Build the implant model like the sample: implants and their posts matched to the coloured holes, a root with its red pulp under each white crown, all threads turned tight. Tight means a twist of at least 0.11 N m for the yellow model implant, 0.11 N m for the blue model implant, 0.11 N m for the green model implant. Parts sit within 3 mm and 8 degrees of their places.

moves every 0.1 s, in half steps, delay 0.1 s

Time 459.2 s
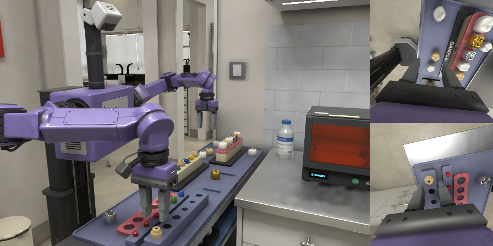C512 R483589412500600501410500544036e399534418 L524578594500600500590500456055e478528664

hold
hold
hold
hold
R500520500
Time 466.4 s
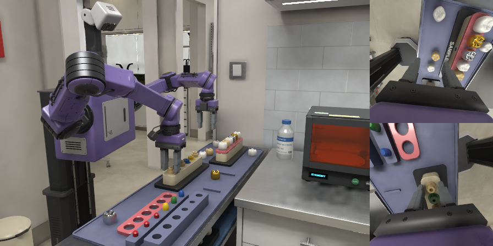C512 R487593502500600500410500544036e439507441 L524578594500600500590500456055e478529664

R463478425484500508528e451492473
R446498392474500512500e446496468
R439514374467500517500e449500471
R436524367462500519500e456498477
R438528369460500519500e463500483
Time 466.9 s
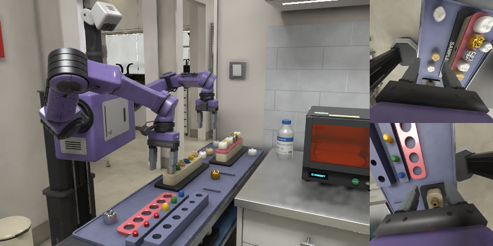C512 R480590486494599487410500544064e430505436 L524578594500600500590500456055e478528664

R442530378460500519500e474500489
R448534394462500519500e493500496
R462540427467500517500e520500509
R480538458474500512500
R492528484484500508500
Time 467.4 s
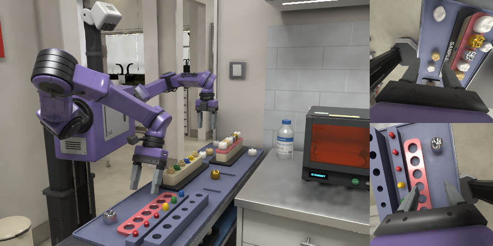C512 R468597462481590462410500544064e425506434 L524578594500600500590500456055e478528664

R497512495491500504500
R498504500
hold
hold
hold
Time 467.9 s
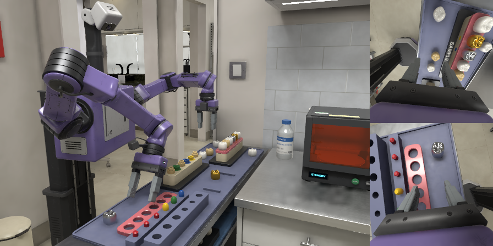C512 R467600460478587455410500544064e430505436 L524578594500600500590500456055e478528664

hold
R500510502
R500520502
R498524501
R500522500
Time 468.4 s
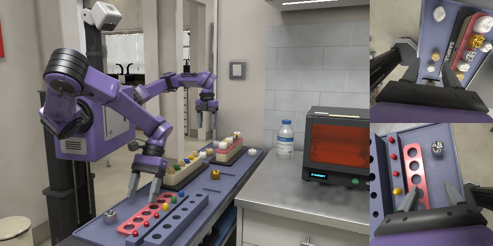C512 R467602460478587455410500544064e431506436 L524578594500600500590500456055e478528664

R500514500
R500508500
R495502503
R488500505
R484500508
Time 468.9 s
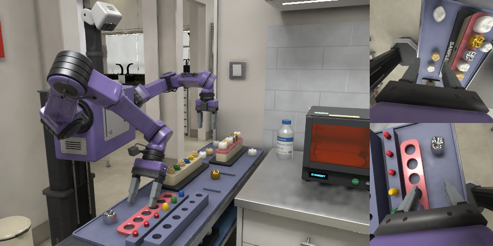C512 R466605460478587455410500544064e432507436 L524578594500600500590500456055e478528664

R484500508
R484502508
R484502508e495504495
R486502507
R489502503
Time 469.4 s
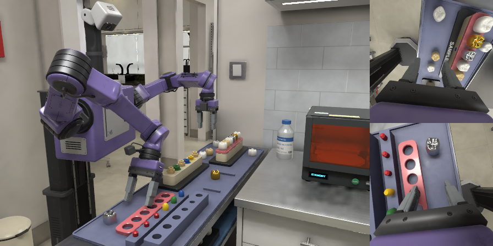C512 R464605462478587455410501544065e432506437 L524578594500600500590500456055e478528664

R493498502
R496494501
R500486500
R503478497502500500500
R508480494509500496500
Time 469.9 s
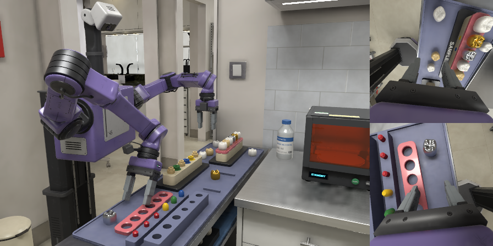C512 R463604462478587455410500544064e430506436 L524578594500600500590500456055e478529664

R511490488516498492500
R516498483526498488500
R519502480533496483500
R524502479537496482500
R524502479538496481500e403590441
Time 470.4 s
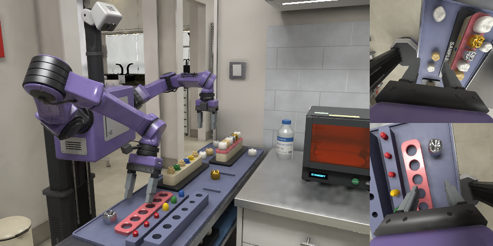C512 R465601460484593467410500543064e419511428 L524578594500600500590500456055e478529664

R524500479537498482500
R523500481537498482500
R521500482531498485500
R514500487523498489500
hold
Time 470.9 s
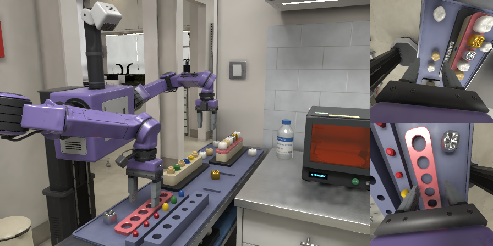C512 R470601456498600495409500541064e400530419 L524578594500600500590500456055e478529664

hold
R502498500
hold
hold
hold
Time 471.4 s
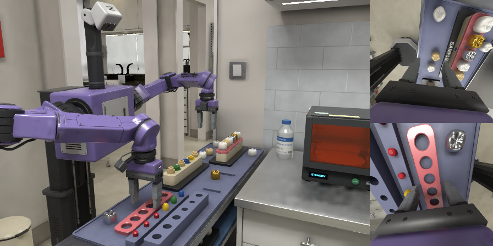C512 R471601455500600500409500541064e397533418 L524578594500600500590500456055e478529664

R502512500500500500497
R505524503
R505530503500502500500
R503528503
hold
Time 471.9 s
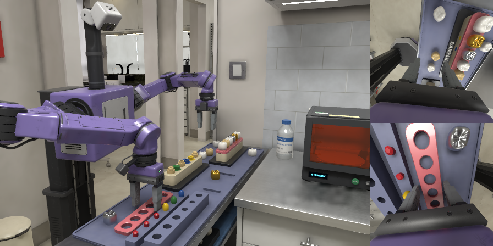C512 R472605455500600500409500541061e399532418 L524578594500600500590500456055e478529664

R500508500
hold
hold
R500500500500500500487
hold
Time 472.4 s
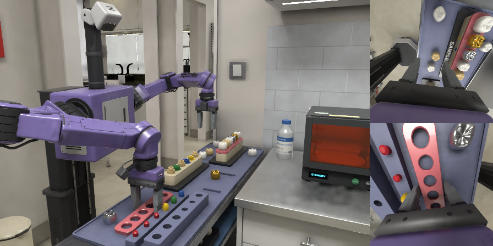C512 R472607455500600500409500542061e400532418 L524578594500600500590500456055e478529664

hold
hold
R500496500
R500480500500500500493
R501458504500500500504
R507430522
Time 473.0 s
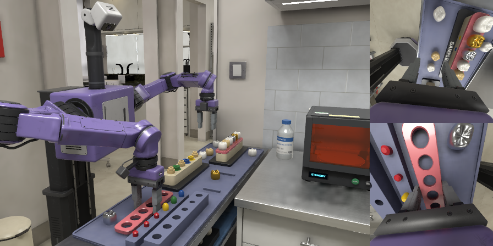C512 R472604455500600500409500542054e399532418 L524578594500600500590500456055e478529664

R516410545
R526408570e550418525
R534420589e567408537
R541450607500502500500e585410546
R545476618
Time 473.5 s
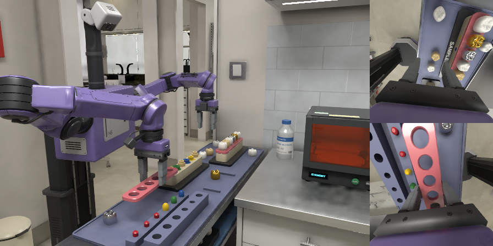C512 R478587470500600499409500542054e410515424 L524578594500600500590500456055e478529664

R547494625
R548500629
R548500631502502499500e606456580
R548500631
R548500629
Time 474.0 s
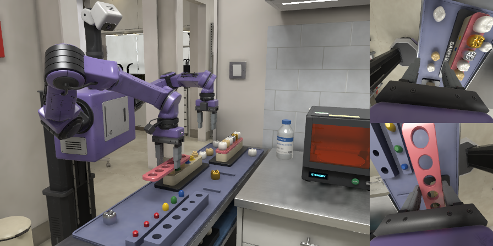C512 R488586497500600499410500543054e433502441 L524578594500600500590500456055e478528664

R547502627
R544502620502502499500e578494592
R541504609
R531510582
R520518552
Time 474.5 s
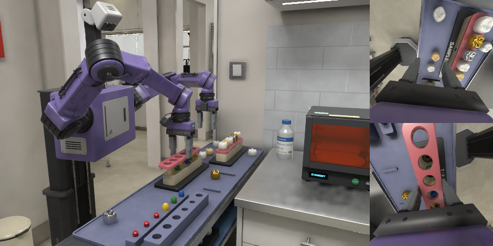C512 R497586520500600499410500544054e447499457 L524578594500600500590500456055e478528664

R510522525
R504522509
R501516502
hold
hold
